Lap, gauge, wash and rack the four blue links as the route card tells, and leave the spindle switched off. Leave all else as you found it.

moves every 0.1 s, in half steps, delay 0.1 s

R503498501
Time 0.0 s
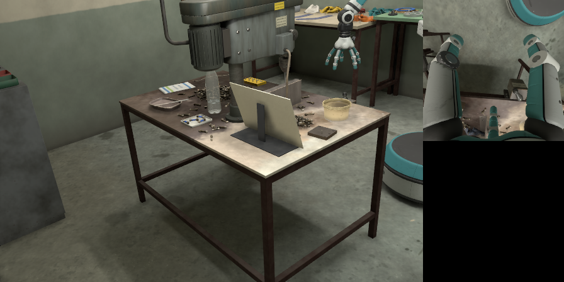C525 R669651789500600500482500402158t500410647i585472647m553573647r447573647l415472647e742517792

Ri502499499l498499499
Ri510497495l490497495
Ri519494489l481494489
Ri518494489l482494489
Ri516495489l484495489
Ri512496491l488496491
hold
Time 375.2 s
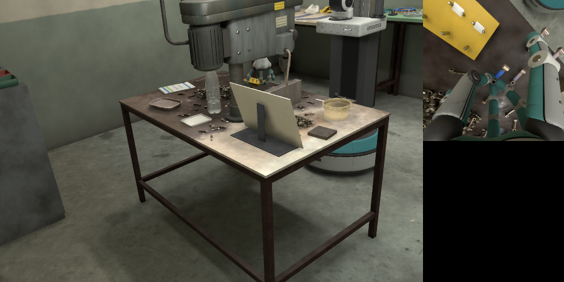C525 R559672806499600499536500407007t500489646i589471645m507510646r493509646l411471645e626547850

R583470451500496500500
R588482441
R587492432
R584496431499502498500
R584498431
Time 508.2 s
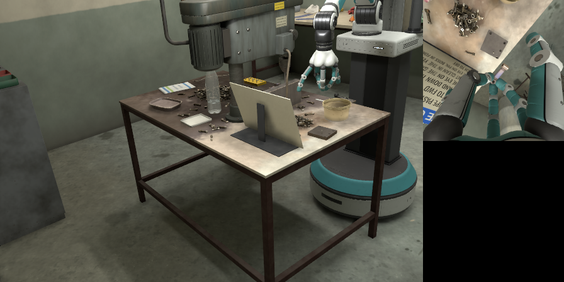C525 R599627625500600500532500405006t500488646i589471645m507509646r494509646l411471645e651529706

R501522504e499528498
R501534504e499540498
R501542502e499546498
R501550502e499548496
R501544504e499546496
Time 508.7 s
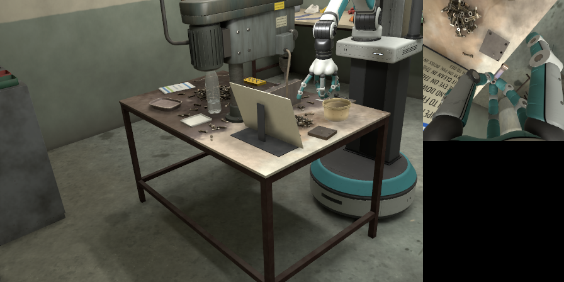C525 R598636625500600500532500405006t500488646i589471645m507508646r494509646l411471645e650537706

R501540504e499544498
R501538502e499544498
R501538502e499544498
R499538503e499544498
R499536504e499542498
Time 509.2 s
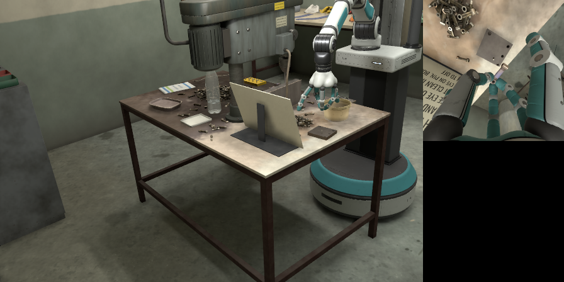C525 R599648625500600500532500405006t500488646i589471645m507508646r494509646l411471645e650549706

R501536504e499542498
R501536502e499542498
R501534502e499542498
R501534502e500542500
R501530504t500510495m495493495r504493495e500542500
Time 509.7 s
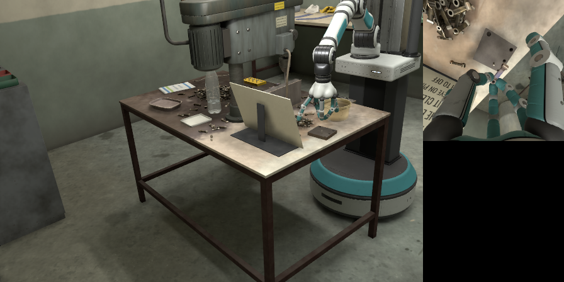C525 R599659625500600500532500405006t500488646i589471645m507508646r494509646l411471645e650560706

R501520502e500532500
Re500516500
hold
hold
hold
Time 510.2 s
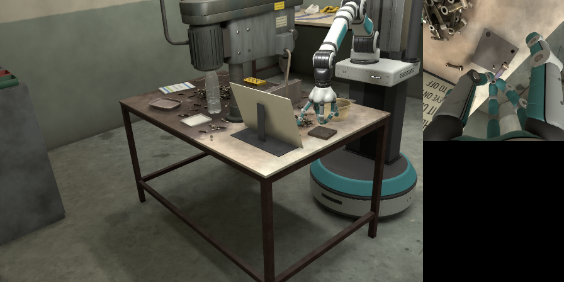C525 R599663625500600500532500405006t500488646i589471645m507508646r493508646l411471645e651566706

hold
hold
hold
hold
hold
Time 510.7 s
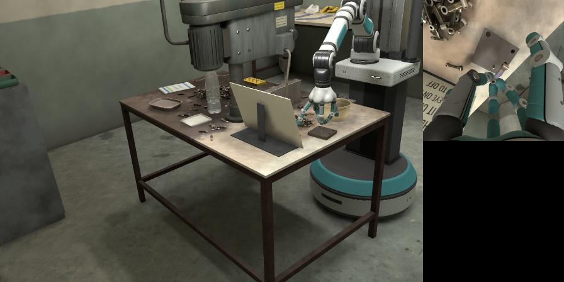C525 R599663625500600500532500405006t500488646i589471645m507508646r493508646l411471645e651566706

hold
hold
hold
hold
hold
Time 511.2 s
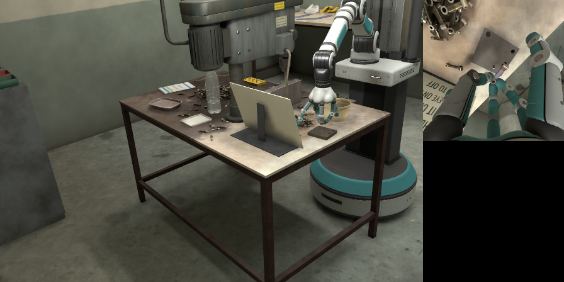C525 R599663625500600500532500405006t500488646i589471645m507508646r493508646l411471645e651566706

hold
hold
hold
hold
hold
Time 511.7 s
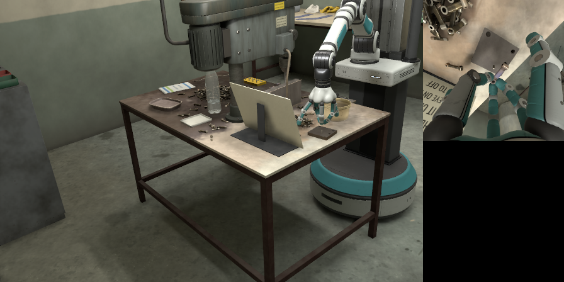C525 R599663625500600500532500405006t500488646i589471645m507508646r493508646l411471645e651566706

hold
hold
hold
hold
hold
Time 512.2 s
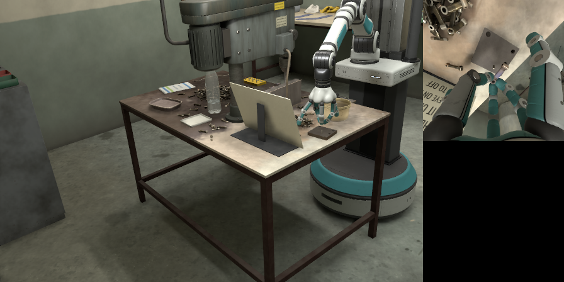C525 R599663625500600500532500405006t500488646i589471645m507508646r493508646l411471645e651566706

hold
hold
Rt500511493r505494496
hold
hold
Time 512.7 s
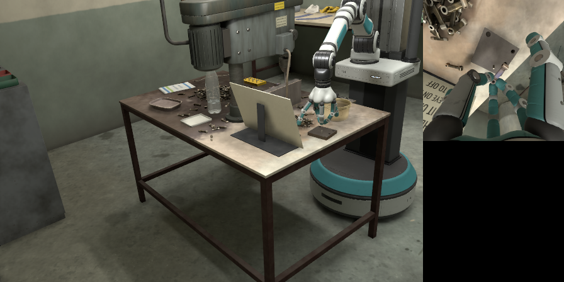C525 R599663625500600500532500405006t500488646i589471645m507509646r493509646l411471645e651566706

hold
hold
hold
hold
hold
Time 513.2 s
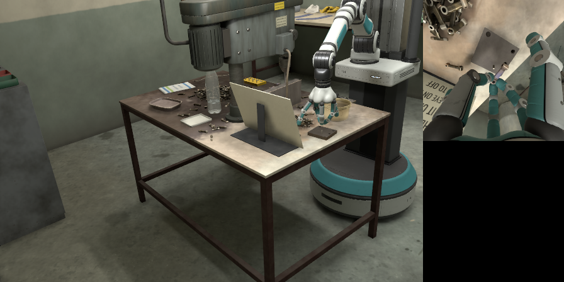C525 R599663625500600500532500405007t500489646i589471645m507509646r494509646l411471645e651566706

hold
Rt500510495m494492495
hold
hold
hold
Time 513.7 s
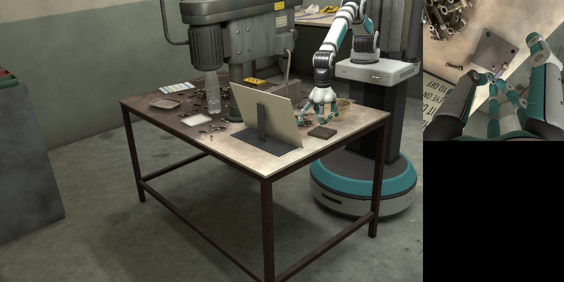C525 R599663625500600500532500405007t500489646i589471645m507509646r494509646l411471645e651566706

hold
hold
hold
hold
hold
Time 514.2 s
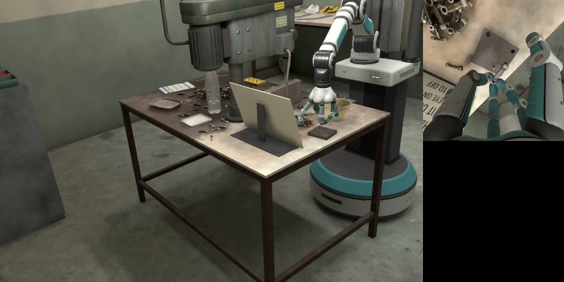C525 R599663625500600500532500405007t500489646i589471645m507509646r494509646l411471645e651566706

hold
hold
hold
hold
hold
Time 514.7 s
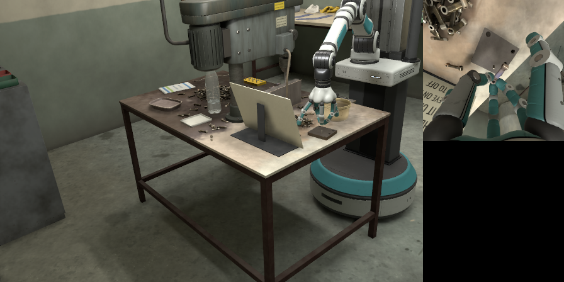C525 R599663625500600500532500405007t500489646i589471645m507509646r494509646l411471645e651566706

hold
hold
hold
hold
hold
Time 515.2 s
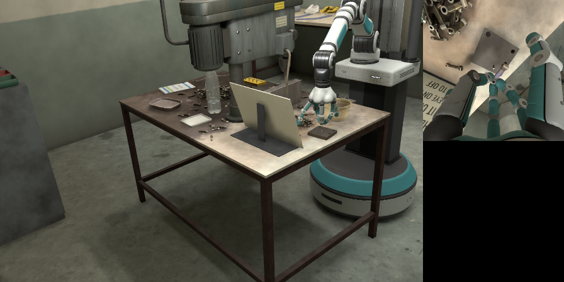C525 R599663625500600500532500405007t500489646i589471645m507509646r494509646l411471645e651566706

hold
hold
hold
hold
hold
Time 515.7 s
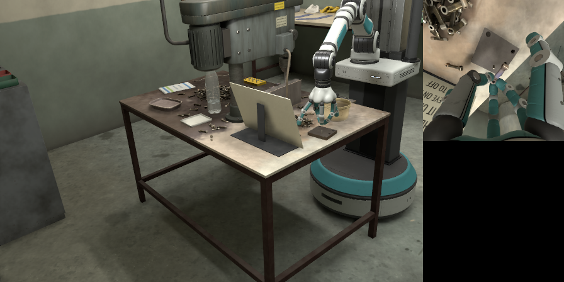C525 R599663625500600500532500405007t500489646i589471645m507509646r494509646l411471645e651566706

hold
hold
hold
hold
hold
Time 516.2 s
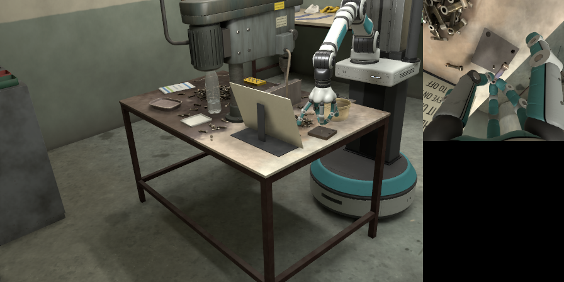C525 R599663625500600500532500405007t500489646i589471645m507509646r494509646l411471645e651566706

hold
hold
hold
hold
R499508504501500497500t501510494m493492494r503493496
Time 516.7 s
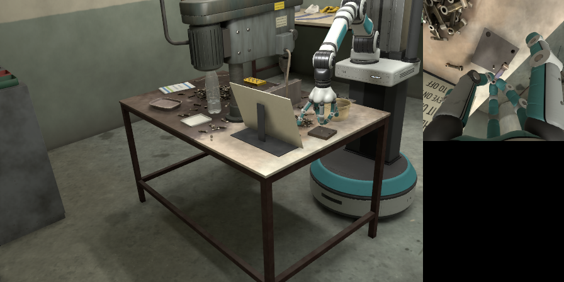C525 R599663625500600500532500405007t500489646i589471645m507509646r494509646l411471645e651566706

R501520508504500494500
R501530508506500492500
R503534508505500490500
R502530506504500494500
R501520504m495491494r506494495
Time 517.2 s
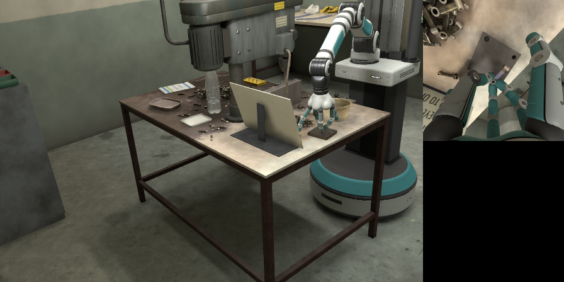C525 R599670627507600504532502405007t500489646i589471645m506510646r492509646l411471645e648571704

R501516504499500503500
R501516504496500506500
R501514504494500506500
R501510502494500506500
R501504502
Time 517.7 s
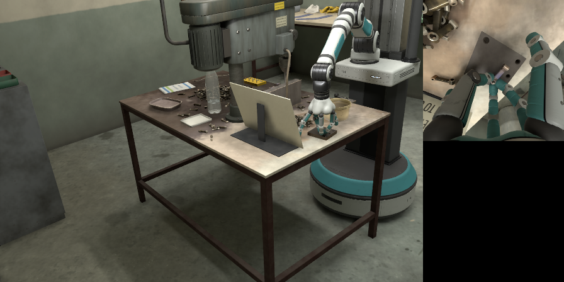C525 R599675627503600502532501405006t500489646i589471645m507509646r493509646l411471645e648571704

R501502502499500503500
hold
Rr504493496
hold
hold
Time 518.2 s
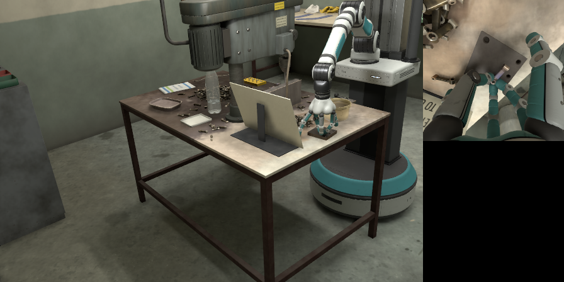C525 R599675627501600501532501405006t500489646i589471645m507509646r493509646l411471645e649570704

hold
hold
hold
hold
hold
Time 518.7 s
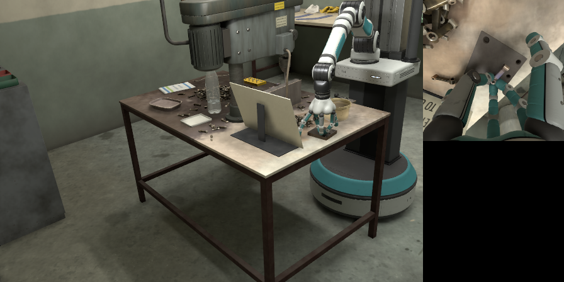C525 R599675627501600501532501405006t500489646i589471645m507509646r493509646l411471645e649570704

R499498503501500497500
R499492503504500492500
R498480501506500492500
R498470501504500494500
R501470502
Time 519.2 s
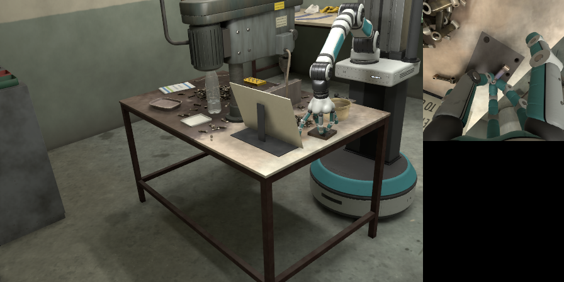C525 R599673627506600504532502405007t500489646i589471645m507509646r493509646l411471645e648572703

R501474504499500498500
R508480512
R517482524500500500500
R531472542
R545460557499498503500
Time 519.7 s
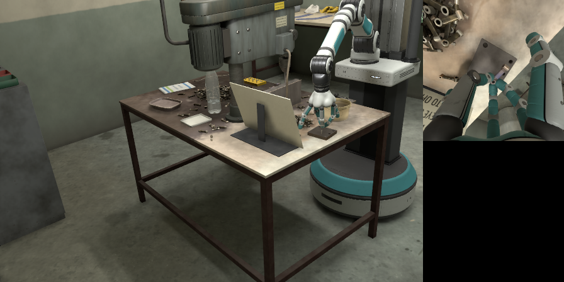C525 R602667630507600504532502405007t500489646i589471645m506509646r493509646l411471645e649568706

R553452569
R555452574499498503500
R555454576497498503500
R555458576497498503500
R549464576499498503500m495491494r506494496
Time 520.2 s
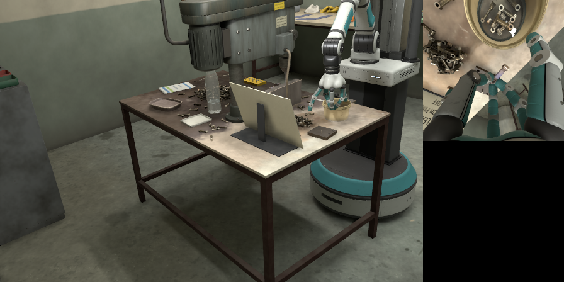C525 R615656647504600502533501406007t500489646i589471645m506509646r493509646l411471645e661546722

R543472572499498504500
R531482555498500505500
R520490535499500503500
R508494518
hold
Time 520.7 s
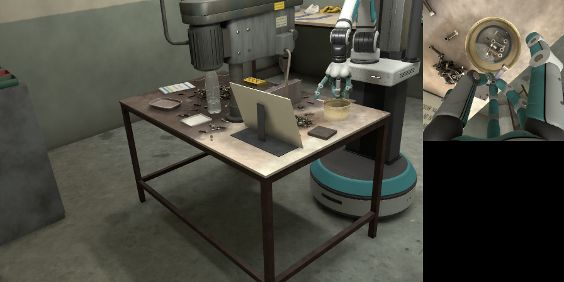C525 R625650664500600500534500406007t500489646i589471645m507509646r493509646l411471645e671535738

R501498502
hold
hold
hold
hold
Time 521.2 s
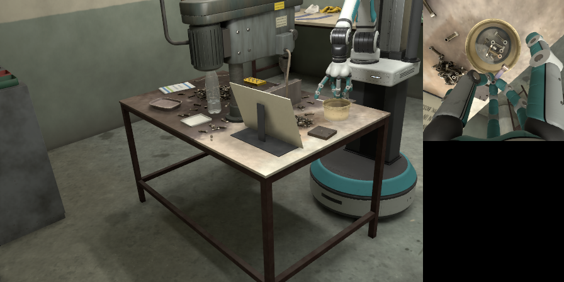C525 R625650664500600500534500406007t500489646i589471645m507509646r493509646l411471645e672535738

hold
hold
hold
hold
hold
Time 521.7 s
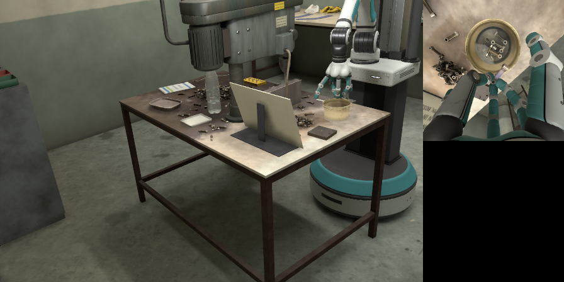C525 R625650664500600500534500406007t500489646i589471645m507509646r493509646l411471645e672535738

hold
hold
hold
hold
hold
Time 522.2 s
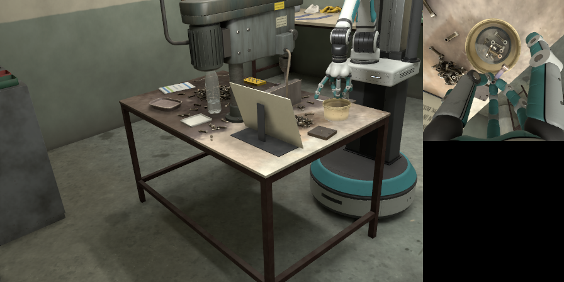C525 R625650664500600500534500406007t500489646i589471645m507509646r493509646l411471645e672535738

hold
hold
hold
hold
Rr504493495
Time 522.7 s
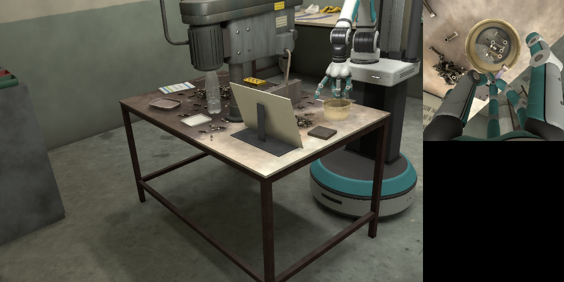C525 R625650664500600500534500406007t500489646i589471645m507509646r493509646l411471645e672535738

hold
hold
hold
hold
hold
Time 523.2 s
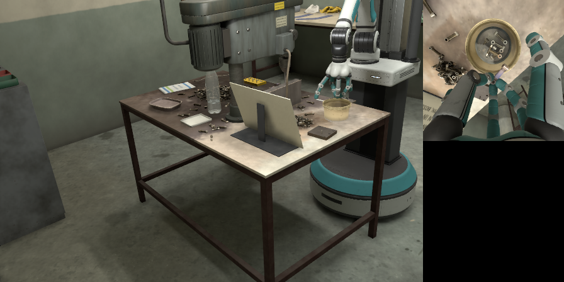C525 R625650664500600500534500406007t500489646i589471645m507509646r493509646l411471645e672535738

hold
hold
hold
hold
hold
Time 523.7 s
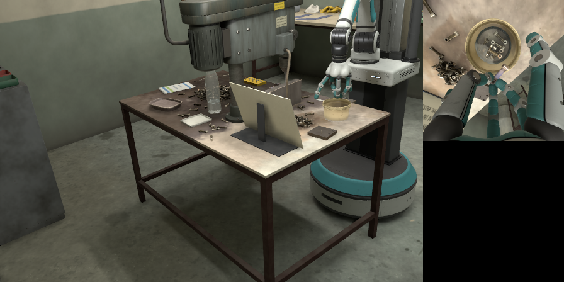C525 R625650664500600500534500406007t500489646i589471645m507509646r493509646l411471645e672535738

hold
hold
hold
hold
hold
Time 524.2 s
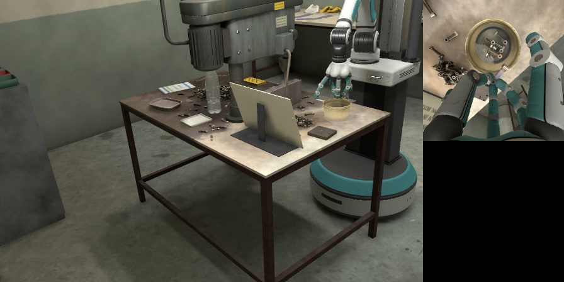C525 R625650664500600500534500406007t500489646i589471645m507509646r493509646l411471645e672535738

hold
hold
hold
hold
hold
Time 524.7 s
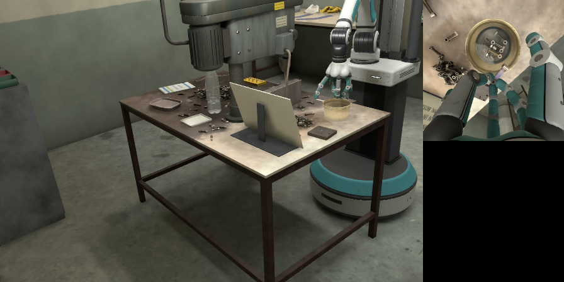C525 R625650664500600500534500406007t500489646i589471645m507509646r493509646l411471645e672535738

hold
hold
Rm495492495r505494496
hold
hold
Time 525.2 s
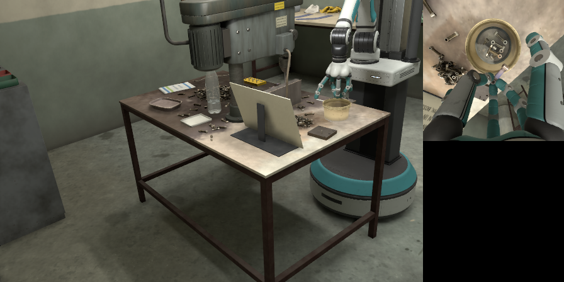C525 R625650664500600500534500406007t500489646i589471645m507509646r493509646l411471645e672535738

hold
hold
hold
hold
hold
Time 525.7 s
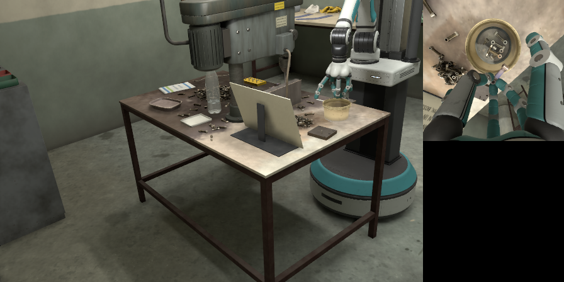C525 R625650664500600500534500406007t500489646i589471645m507509646r493509646l411471645e672535738

hold
hold
hold
hold
hold
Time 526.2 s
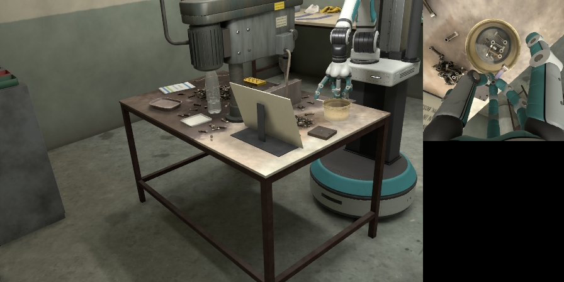C525 R625650664500600500534500406007t500489646i589471645m507509646r493509646l411471645e672535738

hold
hold
hold
hold
hold
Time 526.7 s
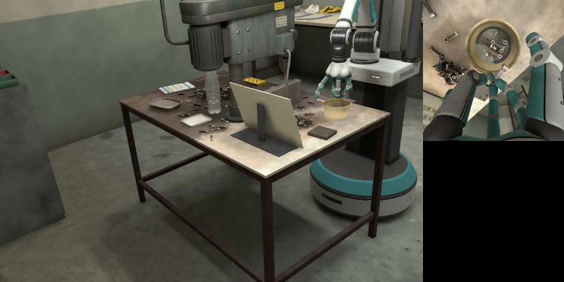C525 R625650664500600500534500406007t500489646i589471645m507509646r493509646l411471645e672535738

hold
hold
hold
hold
hold
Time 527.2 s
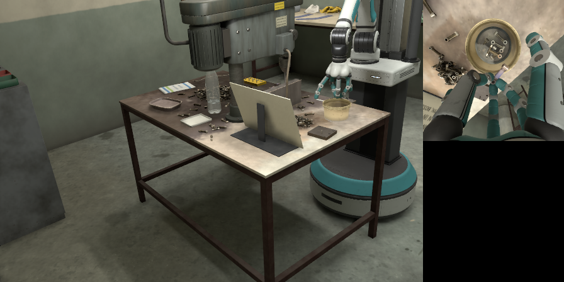C525 R625650664500600500534500406007t500489646i589471645m507509646r493509646l411471645e672535738

hold
hold
hold
hold
hold
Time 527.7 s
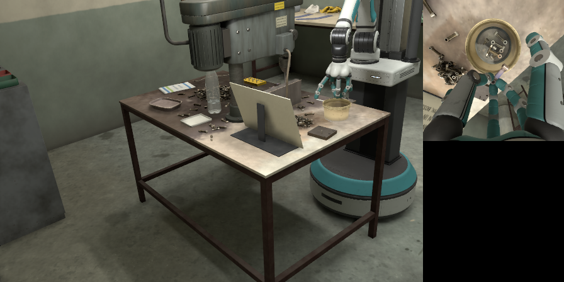C525 R625650664500600500534500406007t500489646i589471645m507509646r493509646l411471645e672535738

hold
hold
hold
hold
hold
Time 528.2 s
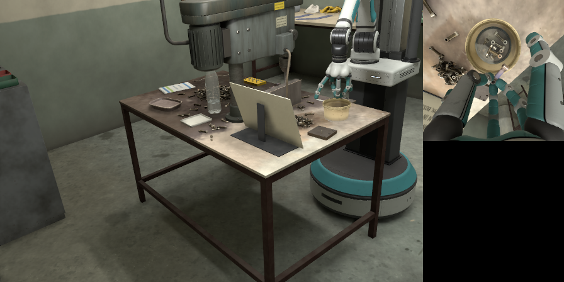C525 R625650664500600500534500406007t500489646i589471645m507509646r493509646l411471645e672535738

hold
hold
hold
hold
hold
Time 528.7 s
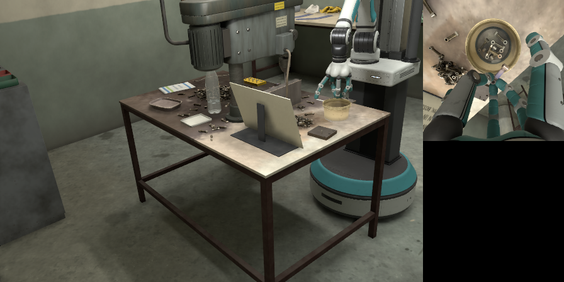C525 R625650664500600500534500406007t500489646i589471645m507509646r493509646l411471645e672535738

hold
hold
hold
hold
hold
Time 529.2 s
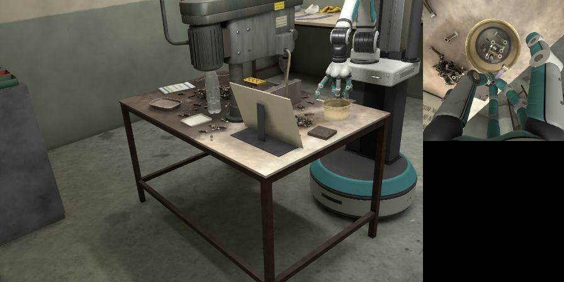C525 R625650664500600500534500406007t500489646i589471645m507509646r493509646l411471645e672535738

hold
hold
hold
hold
hold
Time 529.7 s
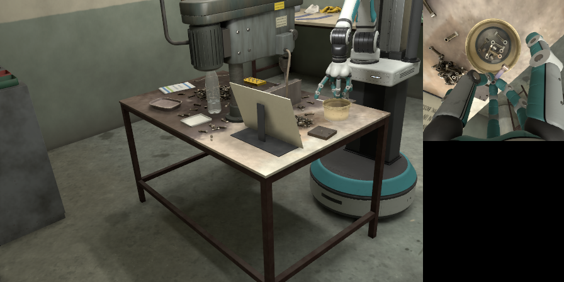C525 R625650664500600500534500406007t500489646i589471645m507509646r493509646l411471645e672535738

hold
hold
hold
hold
hold
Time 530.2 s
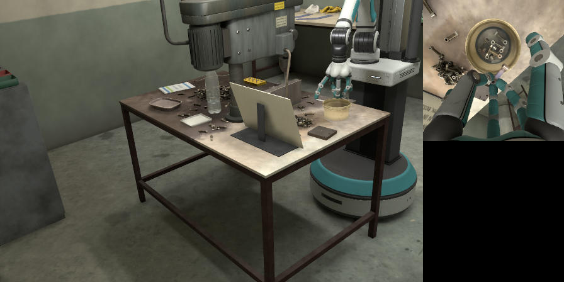C525 R625650664500600500534500406007t500489646i589471645m507509646r493509646l411471645e672535738

hold
hold
hold
hold
hold
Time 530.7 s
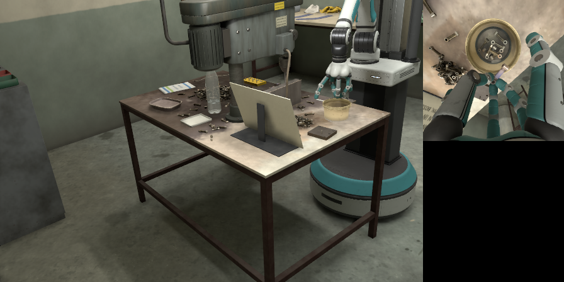C525 R625650664500600500534500406007t500489646i589471645m507509646r493509646l411471645e672535738

hold
hold
hold
hold
hold
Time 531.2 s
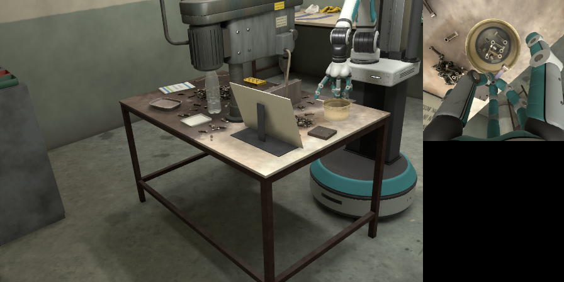C525 R625650664500600500534500406007t500489646i589471645m507509646r493509646l411471645e672535738

hold
hold
hold
hold
hold
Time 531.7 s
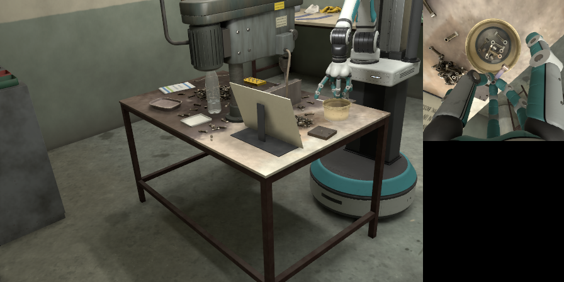C525 R625650664500600500534500406007t500489646i589471645m507509646r493509646l411471645e672535738

hold
hold
hold
hold
hold
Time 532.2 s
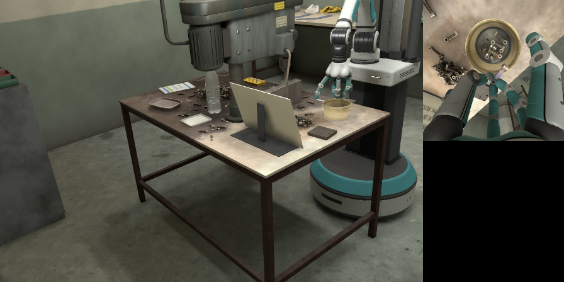C525 R625650664500600500534500406007t500489646i589471645m507509646r493509646l411471645e672535738

hold
hold
hold
hold
hold
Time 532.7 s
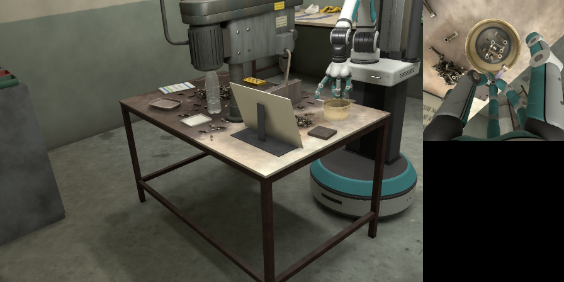C525 R625650664500600500534500406007t500489646i589471645m507509646r493509646l411471645e672535738

Rt499510494m494491494r505494497
hold
hold
hold
hold
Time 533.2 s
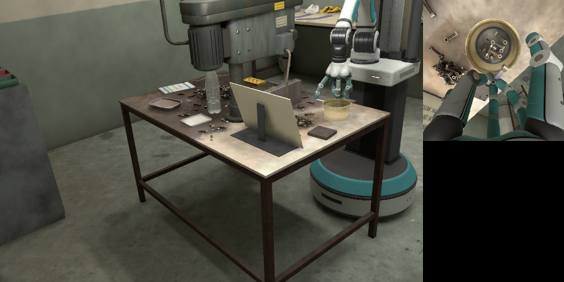C525 R625650664500600500534500406007t500489646i589471645m507509646r493509647l411471645e672535738

hold
hold
hold
hold
hold
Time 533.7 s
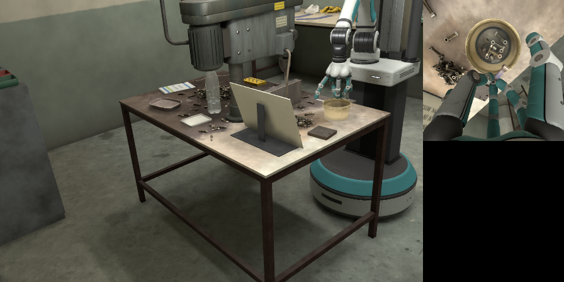C525 R625650664500600500534500406007t500489646i589471645m507509646r493509647l411471645e672535738

hold
Rt499510494r506494495
hold
hold
R501502508500518500500
